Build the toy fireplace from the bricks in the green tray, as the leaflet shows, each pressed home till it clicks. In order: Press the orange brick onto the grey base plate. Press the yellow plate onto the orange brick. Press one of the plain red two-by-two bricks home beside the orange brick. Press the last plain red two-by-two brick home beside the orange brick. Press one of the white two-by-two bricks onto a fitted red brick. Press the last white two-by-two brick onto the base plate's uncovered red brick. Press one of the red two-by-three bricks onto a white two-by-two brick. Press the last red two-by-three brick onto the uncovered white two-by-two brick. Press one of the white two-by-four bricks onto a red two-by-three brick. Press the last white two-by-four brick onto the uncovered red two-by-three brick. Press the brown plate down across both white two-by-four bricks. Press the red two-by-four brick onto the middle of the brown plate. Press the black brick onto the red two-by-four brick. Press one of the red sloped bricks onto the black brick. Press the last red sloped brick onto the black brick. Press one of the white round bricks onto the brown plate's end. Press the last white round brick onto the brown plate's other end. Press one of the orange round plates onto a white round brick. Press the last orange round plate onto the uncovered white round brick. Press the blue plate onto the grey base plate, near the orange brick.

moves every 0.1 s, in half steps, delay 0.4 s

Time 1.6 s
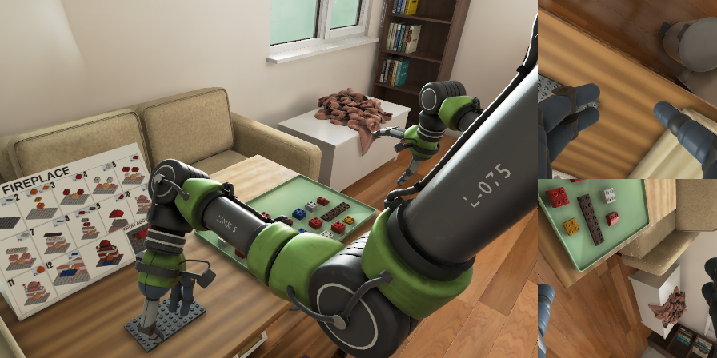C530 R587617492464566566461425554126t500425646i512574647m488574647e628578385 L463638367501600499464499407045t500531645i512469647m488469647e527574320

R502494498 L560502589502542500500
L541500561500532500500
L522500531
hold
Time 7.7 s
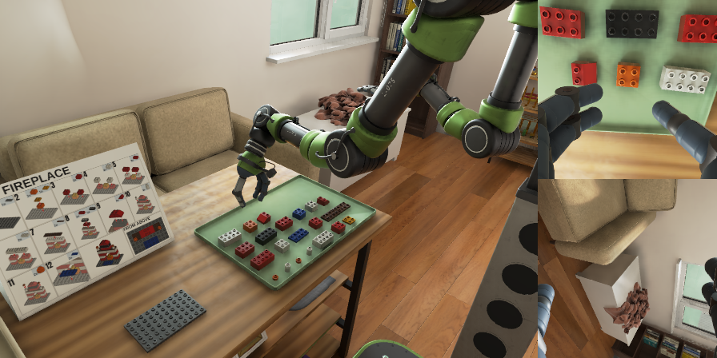C530 R594621594456550574467414538126t500425646i512574647m488574647e644597481 L492661496500600500430500429043t500531646i512471647m488471647e547589435

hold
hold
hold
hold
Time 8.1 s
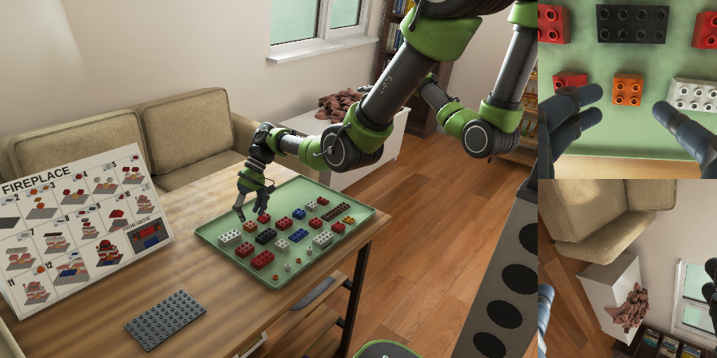C530 R594621594456550574466414538126t500425646i512574647m488574647e644597481 L492673495501600500430500429043t500531646i512471647m488471647e546587438

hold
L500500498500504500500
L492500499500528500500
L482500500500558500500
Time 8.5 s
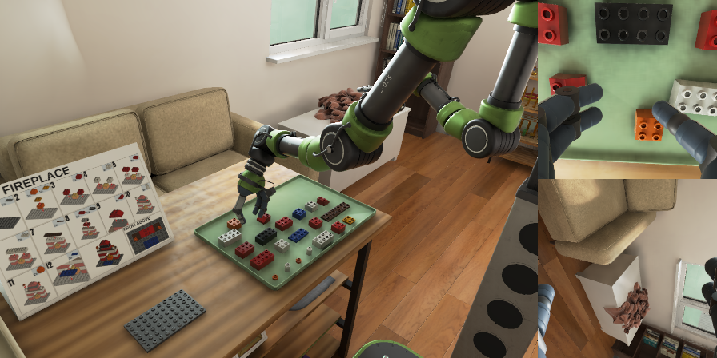C530 R594621594456550574467414538126t500425646i512574647m488574647e644597481 L492674495500600500430500429043t500531646i512471647m488471647e545587438

L474498502500586500500
L468498502500602500500
L466498501502612502500
L464498503502614502500
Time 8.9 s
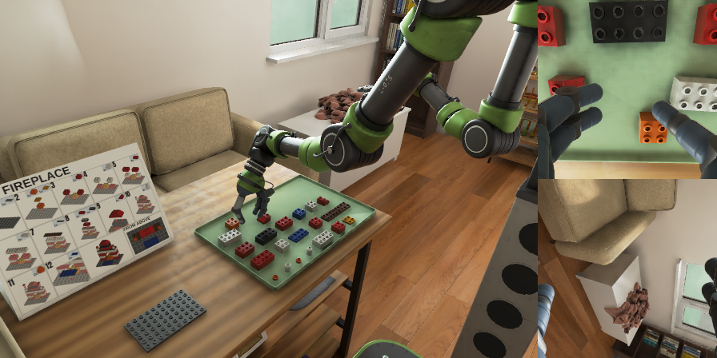C530 R594621594456550574467414538126t500425646i512574647m488574647e644597481 L491674495501600500424500435043t500531646i512471647m488471647e545587438

L464498503502616502500
L464498503502612502500
L468498502502596502500
L472496502504574501500
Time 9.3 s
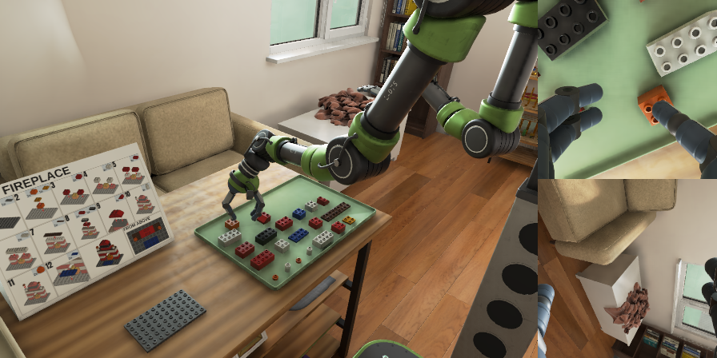C530 R594621594456550574467414538126t500425646i512574647m488574647e644597481 L486674496501600499401501490043t500531646i512471647m488471647e548590431

L482496502502546502500
L492498499502522502500
hold
hold
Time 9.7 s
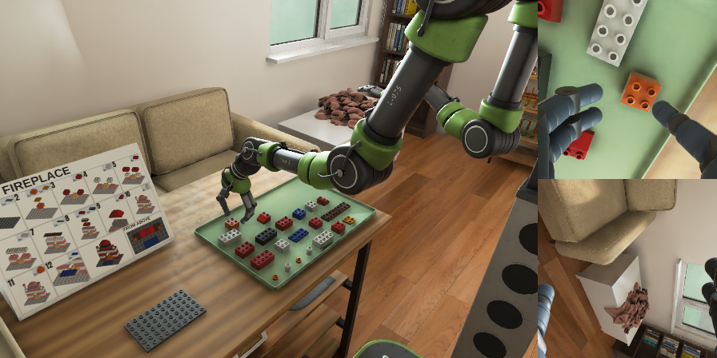C530 R594621594456550574467414538126t500425646i512574647m488574647e644597481 L480674497501600499413501550043t500531646i512471647m488471647e548592425

hold
hold
hold
hold
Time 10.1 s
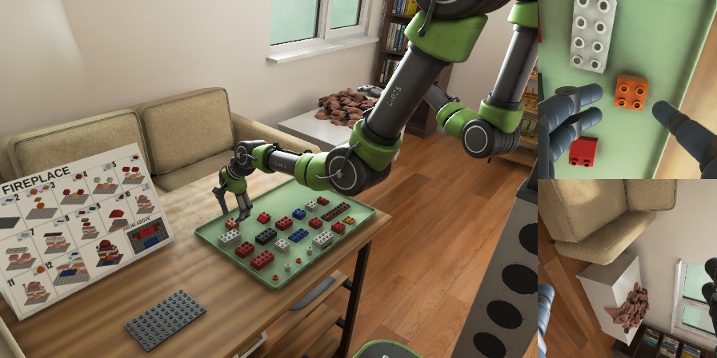C530 R594621594456550574466414538126t500425646i512574647m488574647e644597481 L479674497500600499421500562043t500531646i512471647m488471647e547592424

L504500497
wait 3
L496518501
L494536503t500496500i500504500m500504500
L494538503t500492500i500508500m500508500
L496528501t500493498i500505499m500505499
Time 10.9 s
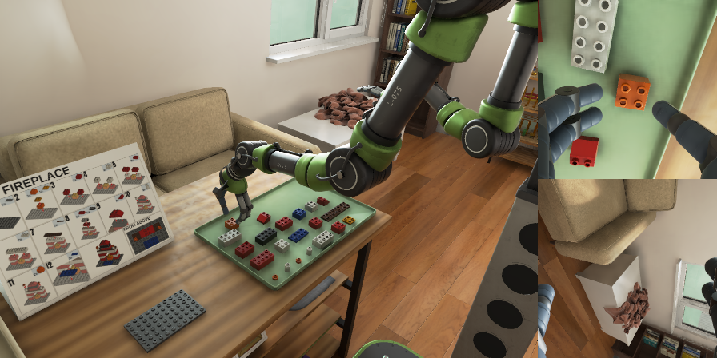C530 R594621594456550574467414538126t500425646i512574647m488574647e644597481 L479674497500600500421500562043t500531646i512471647m488471647e547592424

Lt500497500i500503500m500503500
Lt500496500i500505500m500505500
L502500498t500502501m500500501
L502498498t500499500i500502500m500501500
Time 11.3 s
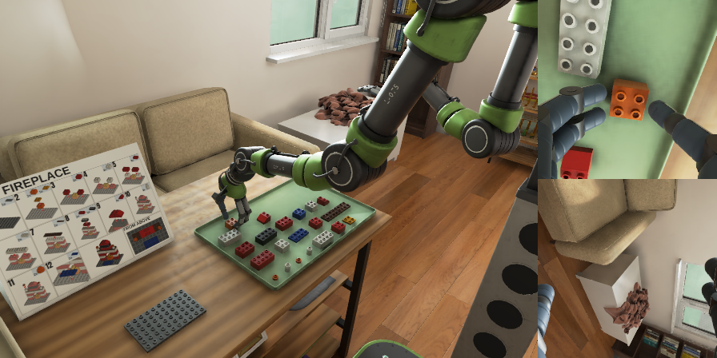C530 R594621594456550574466414538126t500425646i512574647m488574647e644597481 L478680497500600499421500562033t500526646i512475647m488475647e545591426

L500490498t500489496i500507497m500508497
L500478500t500478491i500514495m500516494
L500462500t500474488i500519492m500520492
L502452498t500476489i500519493
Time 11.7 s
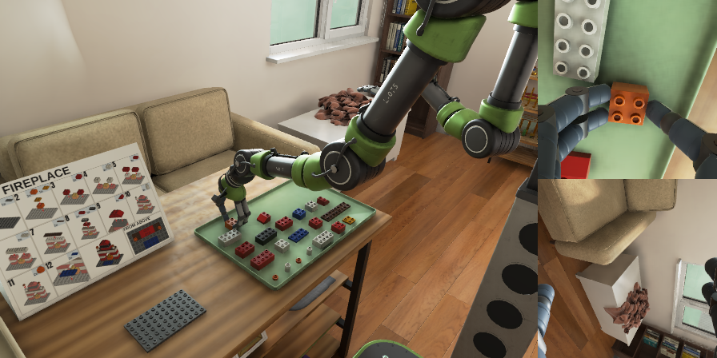C530 R594621594456550574467414538126t500425646i512574647m488574647e644597481 L478681497500600500421500562030t500525646i512478647m488477647e544591427

L502460498m500520493
Li500520493
Lt500477491
hold
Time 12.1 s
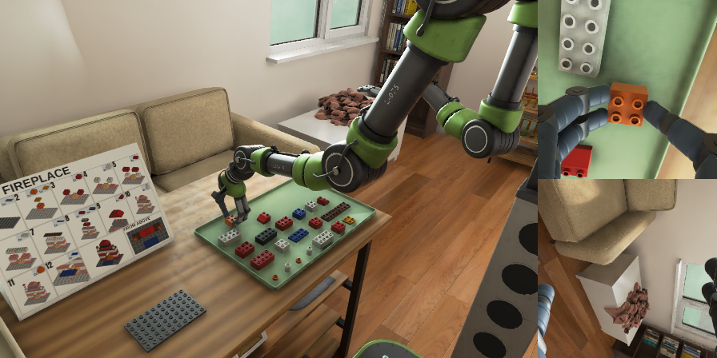C530 R594621594456550574466414538126t500425646i512574647m488574647e644597481 L478677498500600500421500562025t500521644i512479646m488478646e545591426

hold
hold
L490486471500496500500
L478476440500488500500
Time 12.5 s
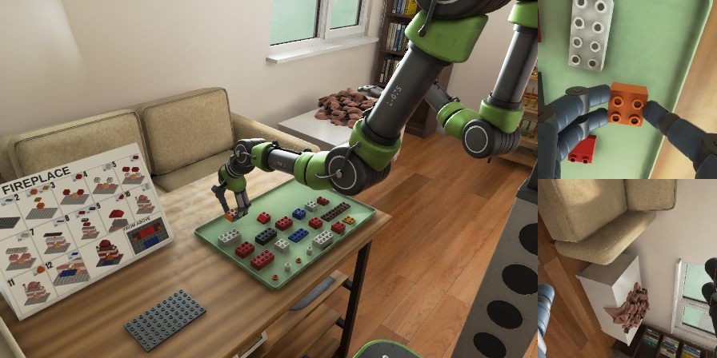C530 R594621594456550574467414538126t500425646i512574647m488574647e644597481 L478673497500600500421500562025t500521644i512479646m488478646e547592424

L465478408500468498500
L457488389500450498500
L451498377500436498500
L449502374500430498500
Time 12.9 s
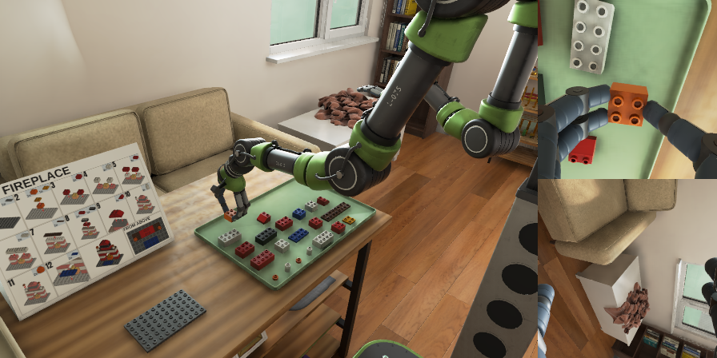C530 R594621594456550574466414538126t500425646i512574647m488574647e644597481 L477672495500600500421500561025t500521644i512479646m488478646e547592424

L451506374500428498500
L449504374498428498500
L451504374498428498500
L449504374498428498500
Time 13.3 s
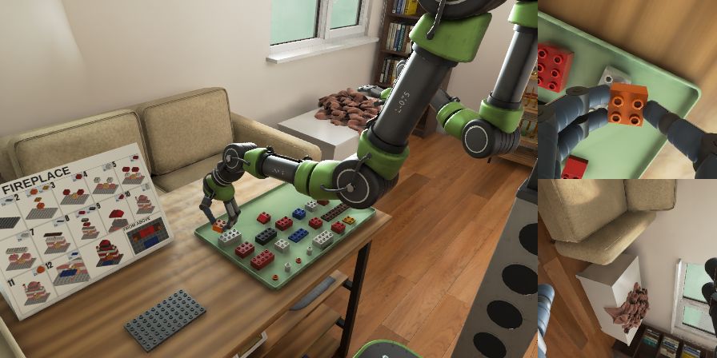C530 R594621594456550574467414538126t500425646i512574647m488574647e644597481 L470670477502600500406501535025t500521644i512479646m488478646e549594417

L451506374498428498500
L449506374496428499500
L451504374495428497500
L449504374495430497500
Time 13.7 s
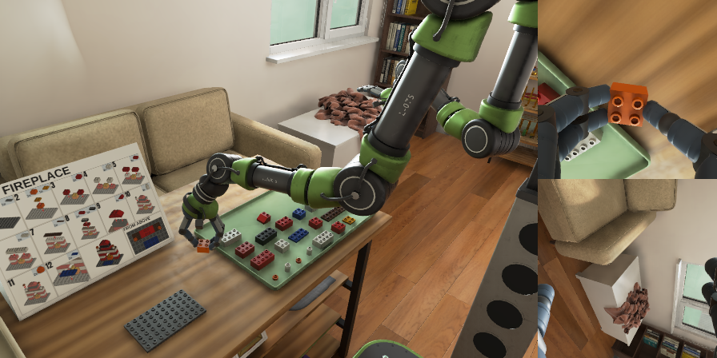C530 R594621594456550574466414538126t500425646i512574647m488574647e644597481 L461671455503600501400503493025t500521644i512479646m488478646e549595412

L451506374495430497500
L451510377496434499500
L460518400498454498500
L474524429
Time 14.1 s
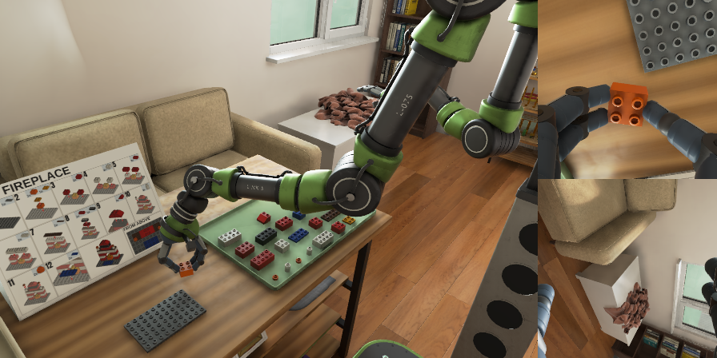C530 R594621594456550574466414538126t500425646i512574647m488574647e644597481 L452672434504600502412505453025t500521644i512479646m488478646e544594411

L486518459498492500500
L496508482
hold
hold
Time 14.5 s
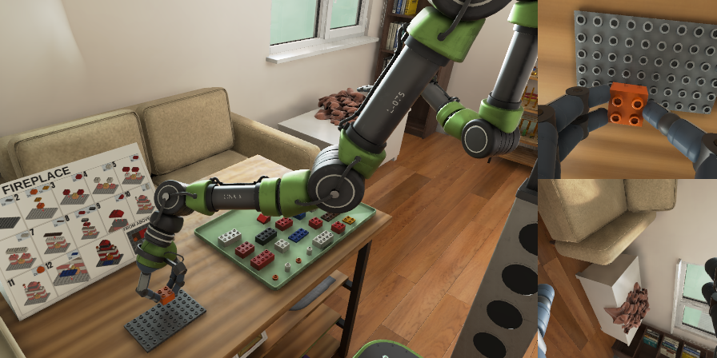C530 R594621594456550574466414538126t500425646i512574647m488574647e644597481 L444675414505600503433506426025t500521644i512479646m488478646e534591409

hold
Li500521492
hold
hold
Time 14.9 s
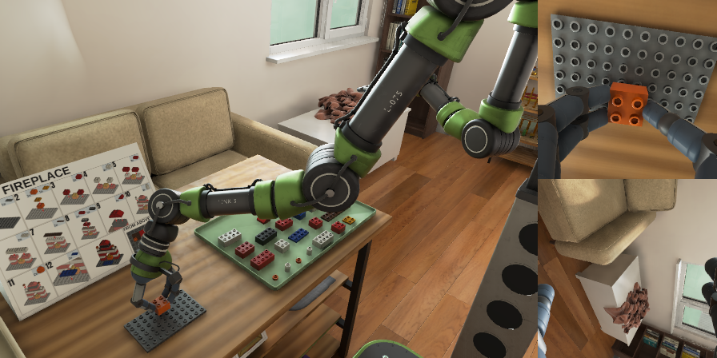C530 R594621594456550574466414538126t500425646i512574647m488574647e644597481 L443677411505600502435505424025t500521644i512479646m488478646e531590408

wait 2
L504506497
L505512495
L503514495
L502508498
L502506500
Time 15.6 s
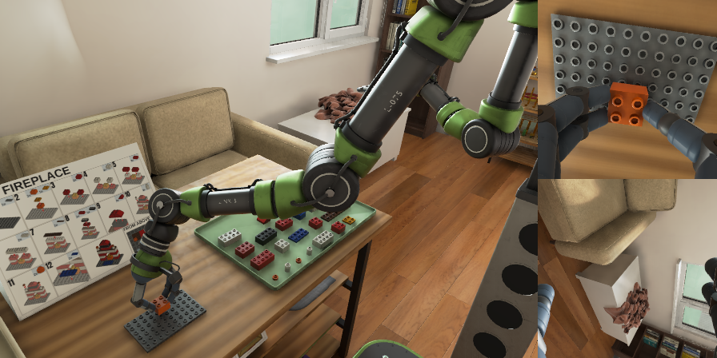C530 R594621594456550574466414538126t500425646i512574647m488574647e644597481 L443677411505600502435505424025t500521644i512479646m488478646e531590408

L502504500
L502504500
L502504500
L502506500
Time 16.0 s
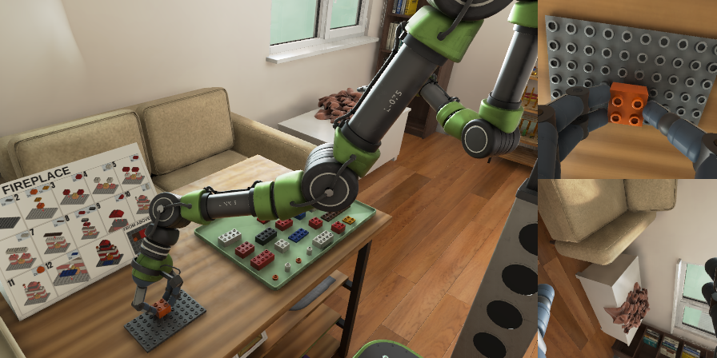C530 R594621594456550574466414538126t500425646i512574647m488574647e644597481 L443679411505600502435505424025t500521644i512479646m488478646e531590408

L502508500
L504512499
L504516497
L504518497
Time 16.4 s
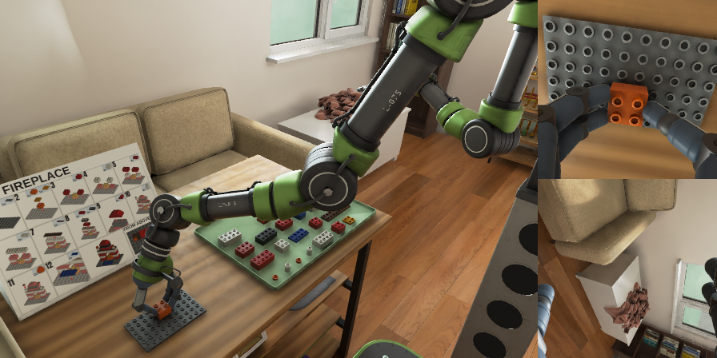C530 R594621594456550574466414538126t500425646i512574647m488574647e644597481 L443680411505600502435505424025t500521644i512479646m488478646e530590408

L504518497
hold
L504516499t500478492
hold
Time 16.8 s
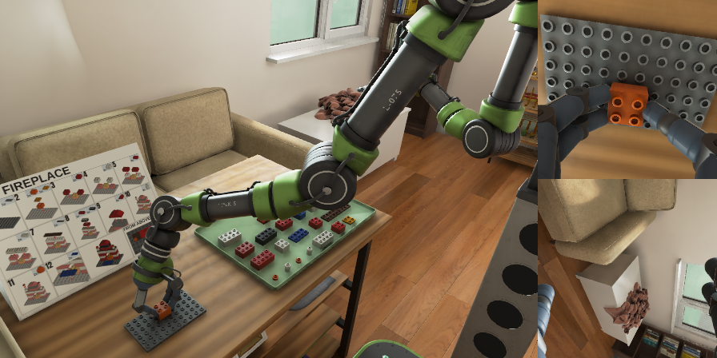C530 R594621594456550574467414538126t500425646i512574647m488574647e644597481 L443681411505600502435504424025t500521644i512479646m488478646e530589408

Lt500477490i500519493
hold
hold
L504508499t500488496i500510497m500511497
L504500499t500501500i500501500m500501500
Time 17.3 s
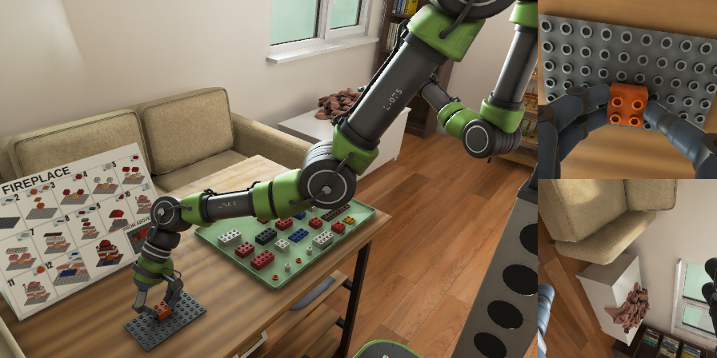C530 R594621594456550574467414538126t500425646i512574647m488574647e644597481 L443681411505600502435504424025t500521644i512479646m488478646e529589408

Lt500502500i500499500m500499500
L504498497t500502500i500498500m500498500
L502486498t500503500i500497500m500497500
L504472497t500503500i500496500m500496500
L502466500i500496500
L504470499t500503501
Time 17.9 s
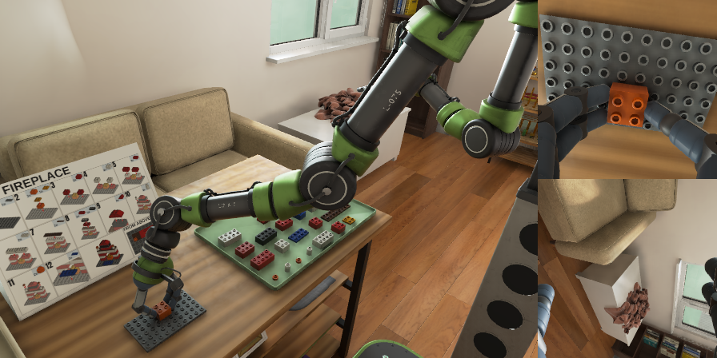C530 R594621594456550574466414538126t500425646i512574647m488574647e644597481 L443681411505600502435505424029t500523644i512478646m488477646e530589408

R502500500 Lt500503501i500498500m500498500
L502492500t500503501
Lt500502501i500499500
hold
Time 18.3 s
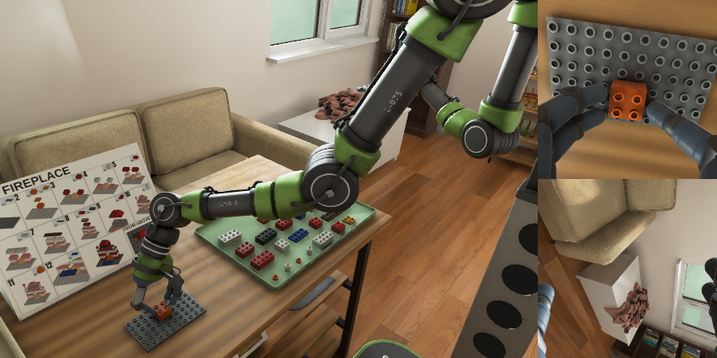C530 R594621594456550574466414538126t500425646i512574647m488574647e644597481 L444678411505600502435505424036t500526644i512474646m488473646e532590408

hold
Lt500501500
Lt500507502i500493502m500493502
Lt500521504i500479504m500479504
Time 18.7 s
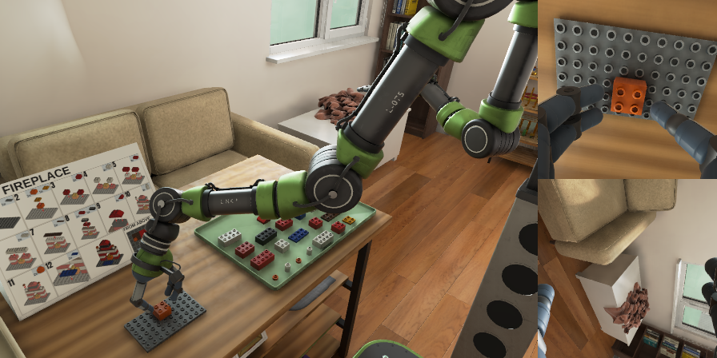C530 R594621594456550574466414538126t500425646i512574647m488574647e644597481 L444676411505600502435505424041t500529645i512472646m488471646e533591408

Lt500533503i500469503m500469503
Lt500537498i500463498m500463498
hold
Li500485496
Li500494498
Lt500502499
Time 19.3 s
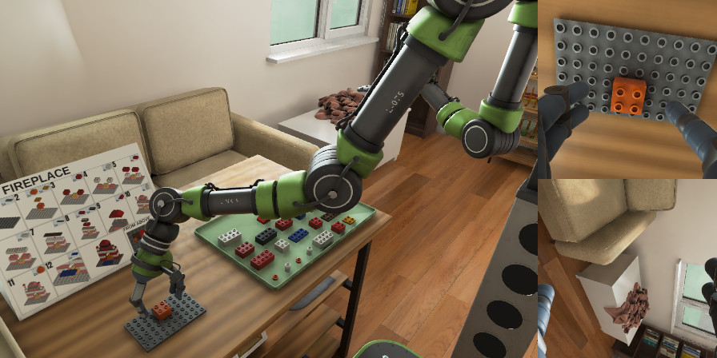C530 R594621594456550574466414538126t500425646i512574647m488574647e644597481 L444676411505600502435505424080t500549650i512453650m488452650e532591408

L504496501t500497500i500504500m500503500
L520486513t500489500i500513500m500511500
L538478529t500488500m500511500
L561476546t500490499i500511499m500510499
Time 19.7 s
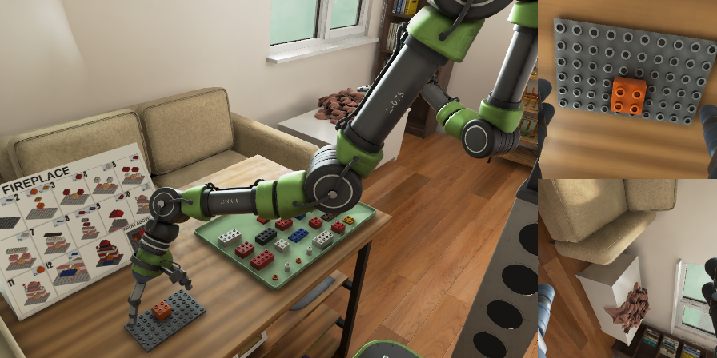C530 R594621594456550574466414538126t500425646i512574647m488574647e644597481 L444676411505600502435505424126t500574646i512427646m488427647e532591408

L576484556t500490499i500511500m500510499
L585492563t500489500i500512500m500511500
L588498567t500488500i500513500m500512500
L588500567500500500500t500488498i500512495m500512498
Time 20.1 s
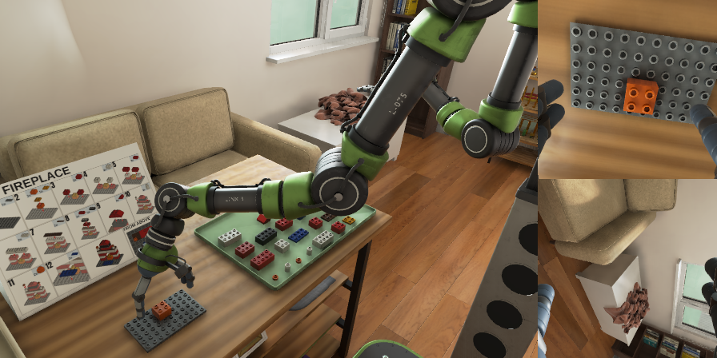C530 R594621594456550574466414538126t500425646i512574647m488574647e644597481 L447674414505600502435504424108t500564646i512439647m488438647e536592408

L588500567t500488494i500512490m500512494
L590500567t500487487i500513485m500513487
L590500567500500500500t500487486i500512489m500512486
L588502565t500489490i500511494m500510490
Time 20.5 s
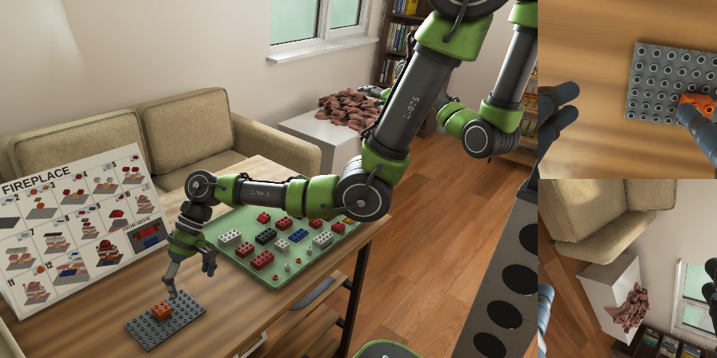C530 R594621594456550574466414538126t500425646i512574647m488574647e644597481 L461672425505600501435504424081t500550646i512453646m488451647e548595408

L588502565t500489495i500509498m500510495
L588502565502500500500t500499498i500499499m500500498
L588500567t500492497i500505498m500506498
L588500567500502500500t500499500i500501500m500501500
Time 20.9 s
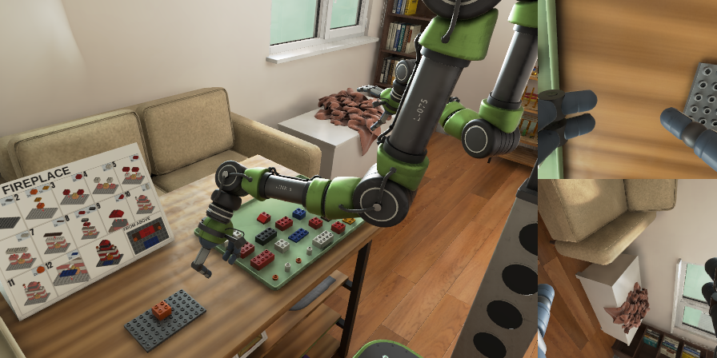C530 R594621594456550574466414538126t500425646i512574647m488574647e644597481 L476672437504600501435503424047t500534632i512470632m488468633e557597407

L588500567t500492497i500507498m500506499
L588502567500500500500t500499501i500502500m500502501
L588502565t500496499i500503499m500503500
L588502565502500500500t500491497i500507498m500507498
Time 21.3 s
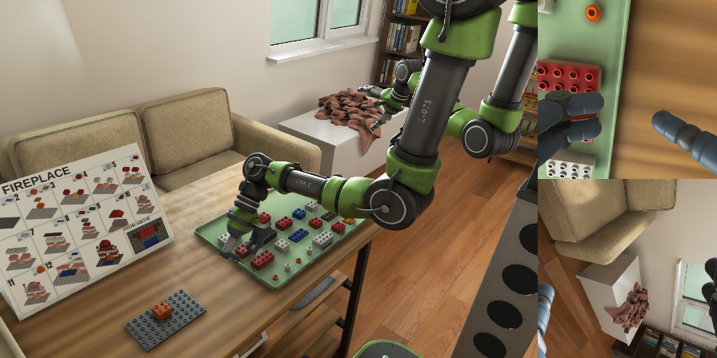C530 R594621594456550574466414538126t500425646i512574647m488574647e644597481 L491673448503600501435503424034t500526628i512475630m488474630e563597405

L588500565t500499500i500501500m500501500
L588500567t500504502i500497501m500499501
L588500567500500500500t500506503
L588502567
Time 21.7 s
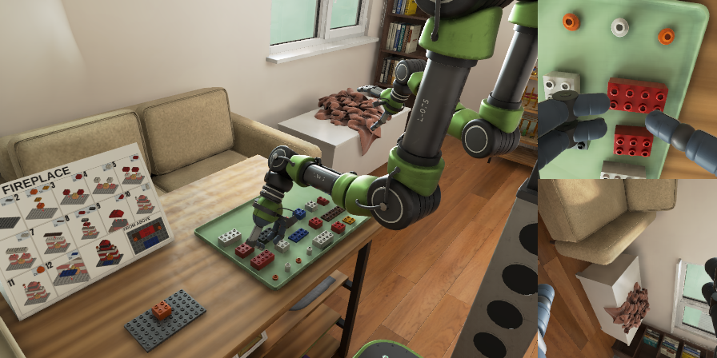C530 R594621594456550574466414538126t500425646i512574647m488574647e644597481 L506673460502600500434502425026t500522628i512479629m488478630e565597404

L588502567i500499501
L588500567
L588500567
L588500567500500500500
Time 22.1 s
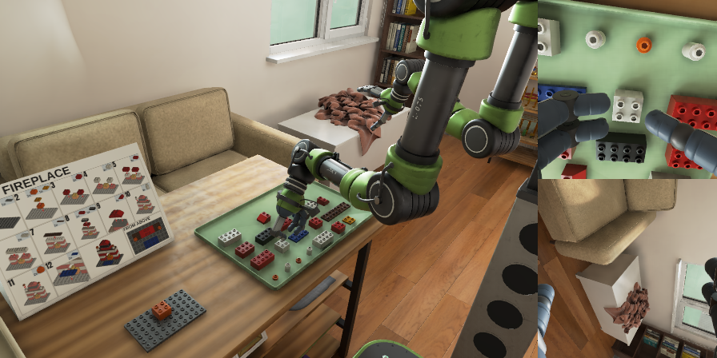C530 R594621594456550574467414538126t500425646i512574647m488574647e644597481 L521673471501600500434501425027t500523629i512478630m488478630e565597406

L588500567
L586500567
L588500565
L588500565
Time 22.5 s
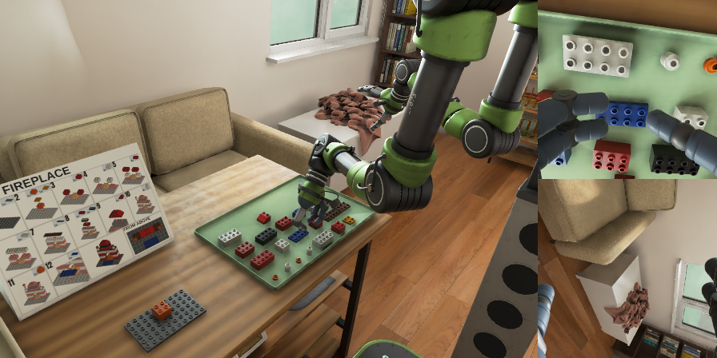C530 R594621594456550574467414538126t500425646i512574647m488574647e644597481 L536673483501600500434501425028t500523629i512478631m488478630e564597413

L588500565500500500500
L586504565
L583508563
L568514551
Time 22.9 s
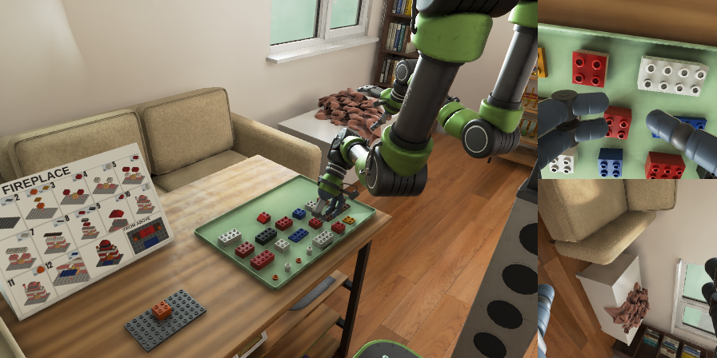C530 R594621594456550574467414538126t500425646i512574647m488574647e644597481 L551674495501600500434500425028t500523629i512478631m488478630e566595424

L547520534
L524516517
L511508505
hold
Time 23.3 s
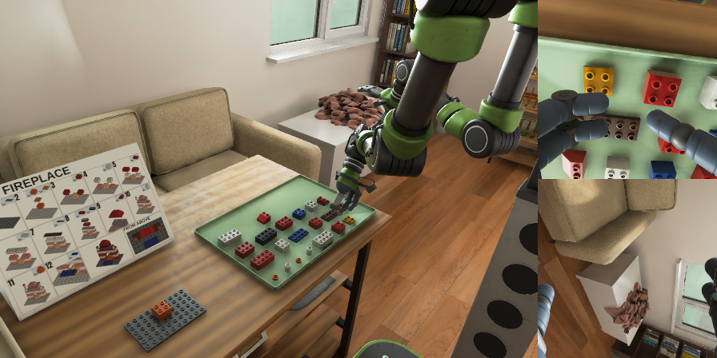C530 R594621594456550574467414538126t500425646i512574647m488574647e644597481 L566675506500600500434500425028t500523629i512478631m488478630e570590437

hold
hold
hold
hold
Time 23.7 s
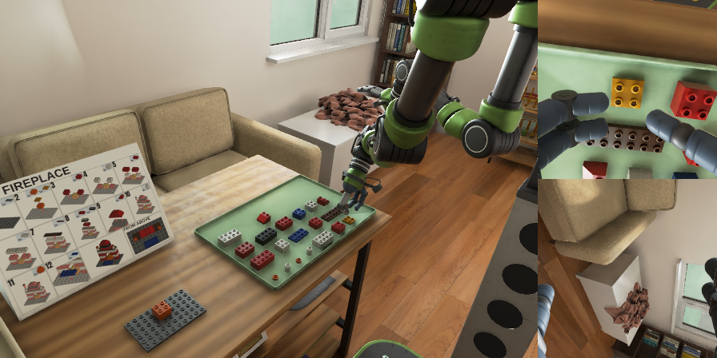C530 R594621594456550574467414538126t500425646i512574647m488574647e644597481 L570678510500600500434500425028t500523629i512478631m488478630e572586445

hold
L497500496
hold
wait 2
L502528498
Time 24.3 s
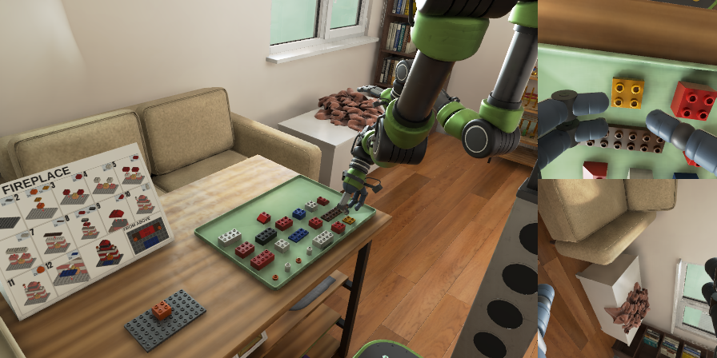C530 R594621594456550574467414538126t500425646i512574647m488574647e644597481 L570678510500600500434500425028t500523629i512478631m488478630e572586445

L504554497
L506554497
L504534497
L502514498
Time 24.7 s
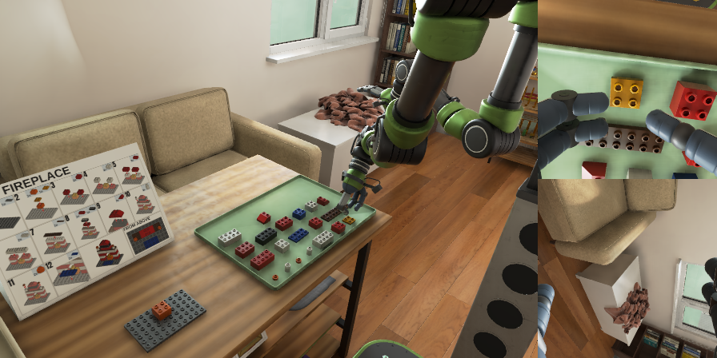C530 R594621594456550574467414538126t500425646i512574647m488574647e644597481 L570678510500600500434500425028t500523629i512478631m488478630e572586445

hold
hold
Lt500496500i500504500m500504500
Lt500495500i500505500m500505500
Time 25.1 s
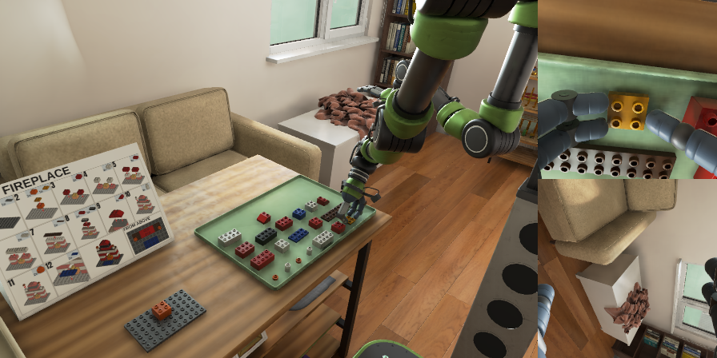C530 R594621594456550574467414538126t500425646i512574647m488574647e644597481 L571686510500600500434500425028t500523629i512478631m488478630e573583451

Lt500500501i500505500m500500501
Lt500499499i500501499m500501499
Lt500497497i500501498m500502498
Lt500496498
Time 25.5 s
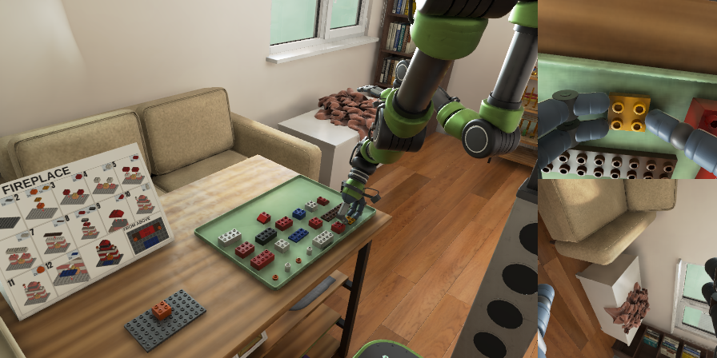C530 R594621594456550574467414538126t500425646i512574647m488574647e644597481 L571686510500600500434500425026t500522629i512479631m488479631e573582452

Li500503499m500503499
hold
L499498496
hold
L499498496
L500496498
Lt500497499i500503499m500503499
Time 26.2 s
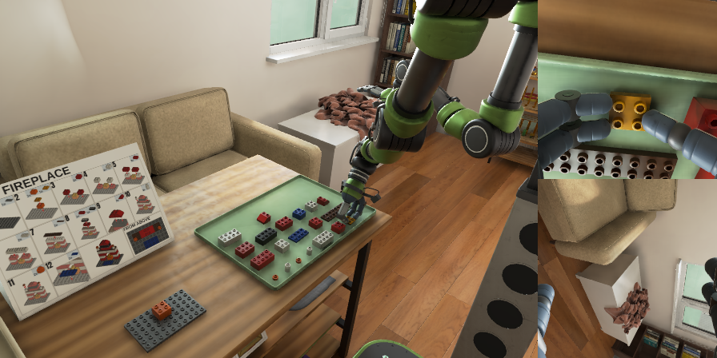C530 R594621594456550574467414538126t500425646i512574647m488574647e644597481 L571686510500600500434500425023t500520628i512480630m488480630e573582452

L500494498
L500492498
L500486498
L500480498
